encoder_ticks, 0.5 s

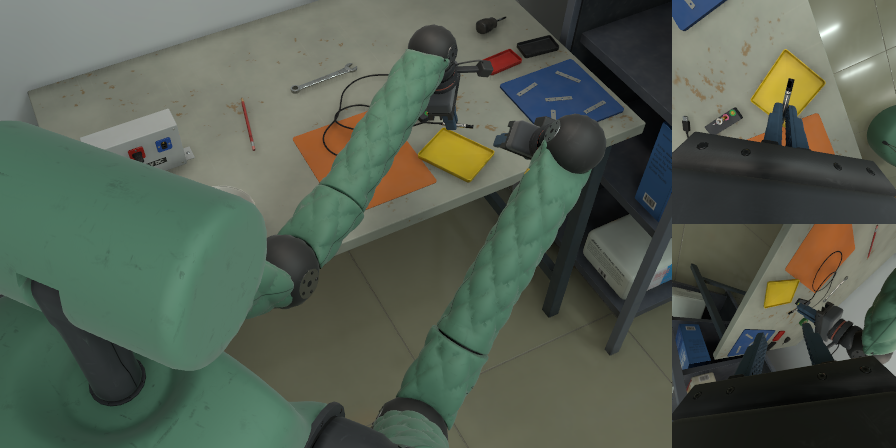R joints 28 -11 11 104 -161 99 173, 869 -153 234, 53 48 -70, -25 88 41, 50. L joints 47 -14 -1 58 -1 -92 109, 1019 3 112, 20 -17 -96, -97 -19 -17, 7. Torso joints 803. Camera -128 -294 1224, 57 28 -77, 40 -92 -4
2368,1924,2168,3234,221,3171,4013,50,2585,1894,2038,2706,2041,1002,3292,7,803

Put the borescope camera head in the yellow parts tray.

2366,1923,2165,3244,203,3179,4013,50,2698,1881,2056,2434,2019,1047,3378,0,802
